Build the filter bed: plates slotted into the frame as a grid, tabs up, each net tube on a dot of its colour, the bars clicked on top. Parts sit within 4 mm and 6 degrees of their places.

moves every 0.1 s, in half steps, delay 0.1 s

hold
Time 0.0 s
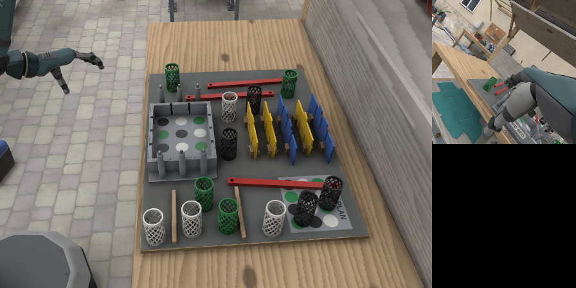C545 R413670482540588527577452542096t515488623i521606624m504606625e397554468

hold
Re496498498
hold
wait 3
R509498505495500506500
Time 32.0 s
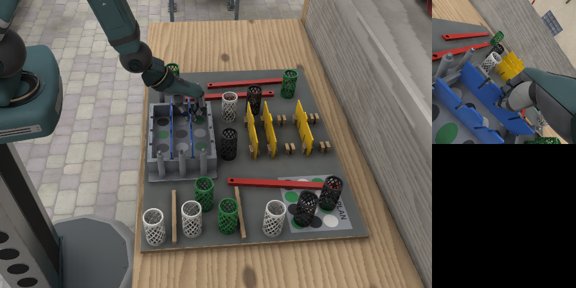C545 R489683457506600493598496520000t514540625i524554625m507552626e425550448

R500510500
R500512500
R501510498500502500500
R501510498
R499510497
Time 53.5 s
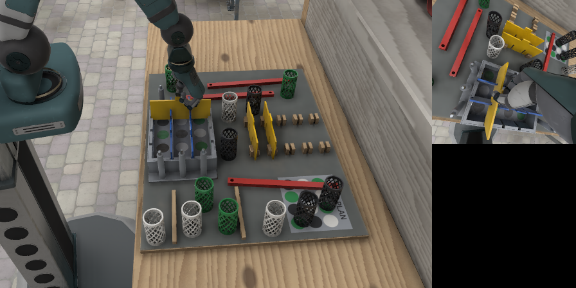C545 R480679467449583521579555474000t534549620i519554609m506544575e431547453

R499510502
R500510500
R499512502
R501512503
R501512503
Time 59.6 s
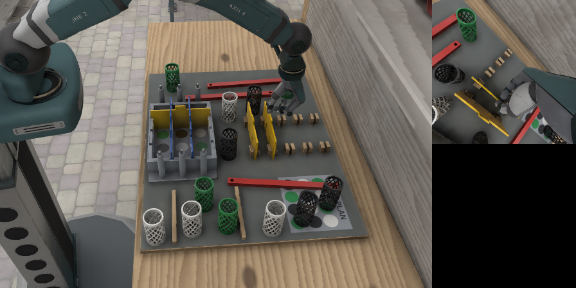C545 R546682462445583495583555508000t516536622i520549606m506544572e471583453

hold
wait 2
R497516501
R496532500
R496536500
R498530499
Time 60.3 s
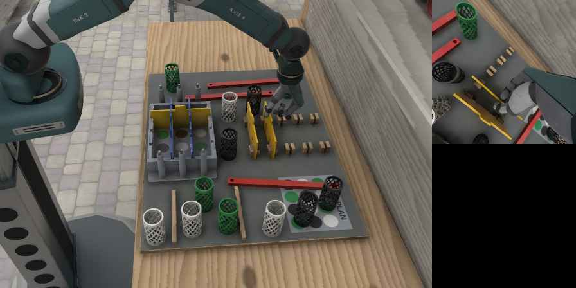C545 R545686462445583495583555508000t515532625i520549606m506544572e472584453

R498516499
hold
hold
R500500500
Rt500481500
Rt500496500
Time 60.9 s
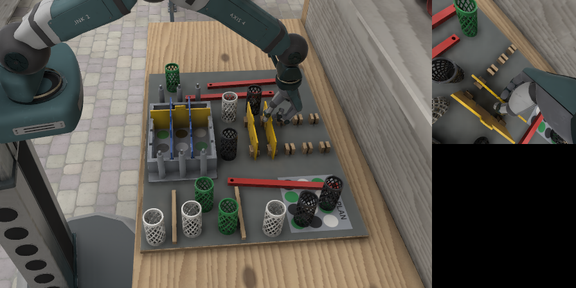C545 R545689462445583495583555508000t515532625i520549606m506544572e473586453

Rt501516498
Rt502525497
hold
Rt501511497
Rt502517493
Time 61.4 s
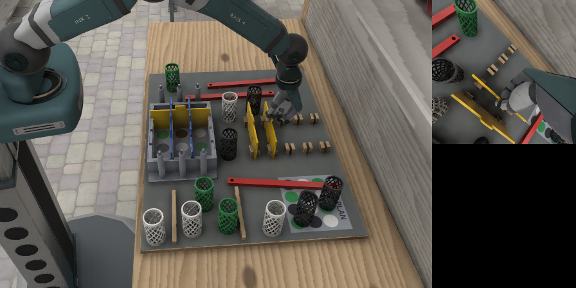C545 R545689462445583495583555508000t516539624i519550607m506544572e473586453

Rt503518492
Rt507516493
Rt510514494
hold
hold
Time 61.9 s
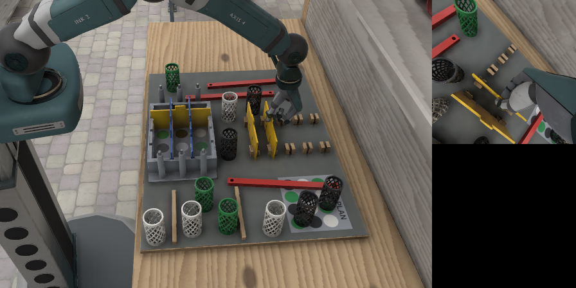C545 R545689461445583495583555508000t519541623i519552607m506544572e473586453

hold
Rt498508498
Rt491511494
Rt492514492
Rt496513493
Rt504515492
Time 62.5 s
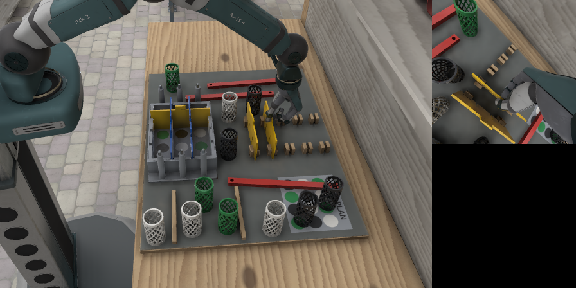C545 R545689462445583494583555508000t515542622i519552607m506544572e473586453

Rt505519491
hold
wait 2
R500484500
R500468500
R502452501
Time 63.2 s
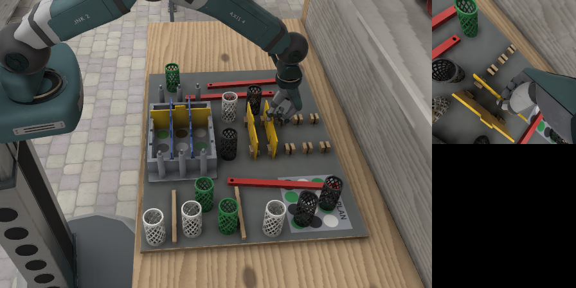C545 R545687462445583495583555508000t515542622i519553607m506544572e473585453

R500442500
R502422501
R498408499500502500500
R487408498500510500500t516516492
R475420496501518503500t521516491
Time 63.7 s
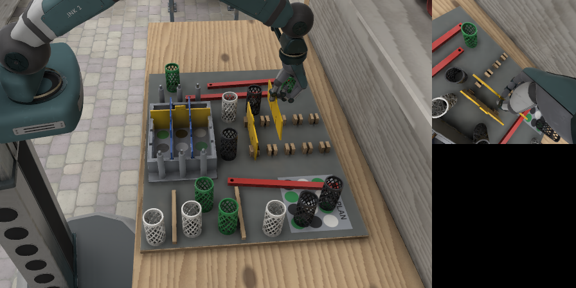C545 R544668462445584495583555507000t515543621i519554607m506544572e468577453

R463452493501526503500
R454484490501534503500t514515491
R449498490501536503500t502504498i501497499
R449500490501536503500t492492505i500501500
R451500491501536503500t492491505
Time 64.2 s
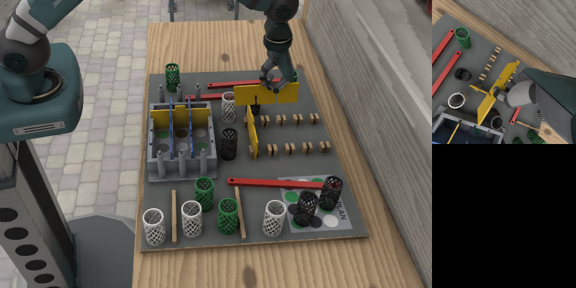C545 R533659460445583512581556485000t538555615i519551607m506543571e458565451

R450500492501536503500t495494503
R448500492501536503500t498501499i500499499
R448500492501538503500t500505498
R450500492501536503500t500507497
R450500492501536503500t500506497i500498499
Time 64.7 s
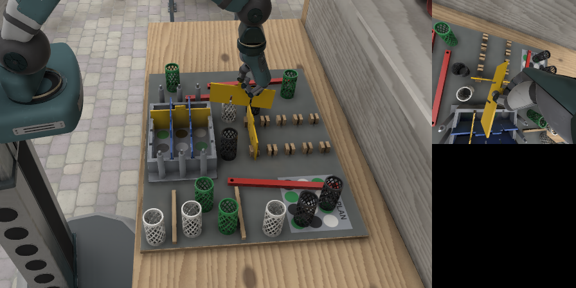C545 R520659459451581531570558459000t534549618i519553608m506544572e447556449

R448498492502536501500
R446498491502536501500
R448500492501536503500
R447500493501536503500
R447500493501536503500
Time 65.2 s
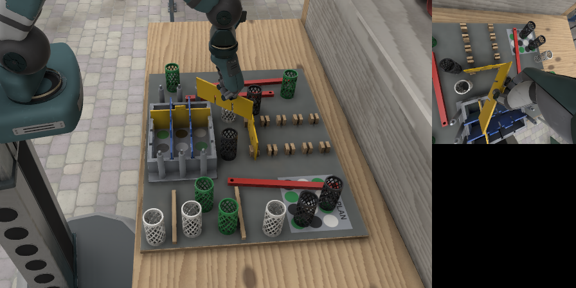C545 R506659457463580547551559438000t535551616i519553608m506544572e436549448

R445498492501536503500
R447498493501536503500
R447500493501534503500
R446500495501534503500
R446502495501536503500
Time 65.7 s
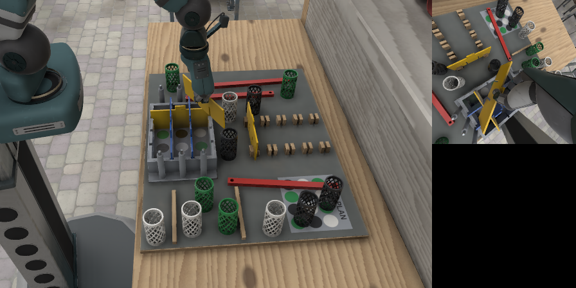C545 R492659456480580557527560425000t535552616i519553608m506544572e424544447

R449510494499534502500
R455522495499530502500
R472532497499518502500
R489536499499506502500
R498524499
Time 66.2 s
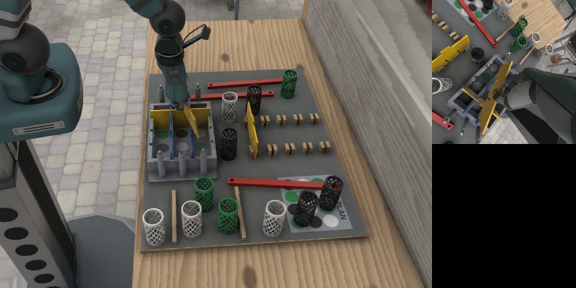C545 R482665455493580560507560421000t535552616i519553608m506544572e416542447

R500508500
hold
hold
R502494501500496500500
R500486500500492500500
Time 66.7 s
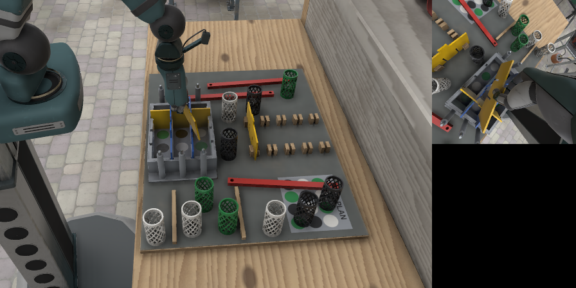C545 R482666455493580560507560421000t536552616i519552607m506543572e419543447

R499488497500484500500
R498494495500476500500
R500498496500470500500
R500500496500470500500
R497500496500470500500
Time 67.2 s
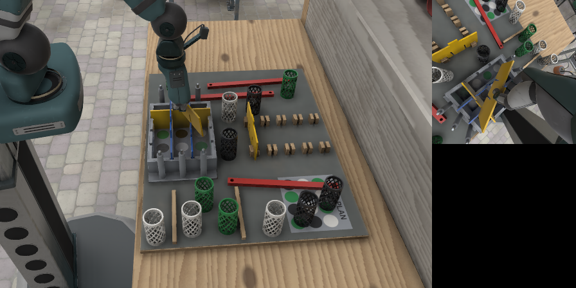C545 R481664455482580558523560424000t536552616i519552608m506543572e418543447

R497500496500470500500
R500500496500470500500
R500500496500472500500
R500500496500472500500
R499500497501470498500
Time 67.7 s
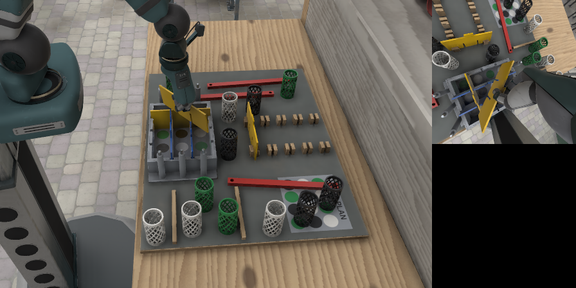C545 R480665453467579551542561433000t536552616i519552608m506543572e419543447

R501500498501470498500
R501500498500470500500
R502500496500470500500
R502500496500472500500
R501498498500472500500
